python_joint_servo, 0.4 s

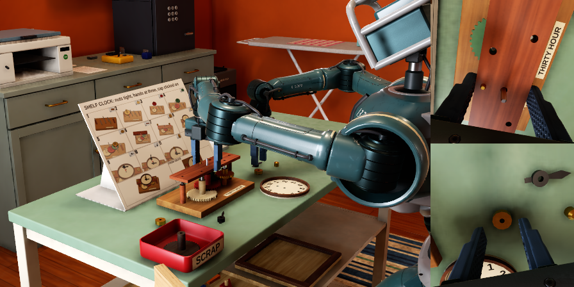R joints 99 47 -101 98 -84 85 -124, 480 -225 49, -1 0 -100, -11 -99 0, 39. L joints 99 6 -94 63 99 -92 -41, 537 -1 97, 0 0 -100, -99 14 0, 59. Torso joints 253. Base. Camera -140 1253 604, 44 -85 -30, -89 -46 0
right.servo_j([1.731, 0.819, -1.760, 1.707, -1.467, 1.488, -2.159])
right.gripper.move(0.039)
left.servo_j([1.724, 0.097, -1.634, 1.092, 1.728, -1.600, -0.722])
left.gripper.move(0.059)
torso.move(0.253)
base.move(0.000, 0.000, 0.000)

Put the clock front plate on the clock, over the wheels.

right.servo_j([1.702, 0.816, -1.770, 1.708, -1.490, 1.459, -2.155])
left.servo_j([1.706, 0.103, -1.640, 1.102, 1.716, -1.584, -0.716])
left.gripper.move(0.050)
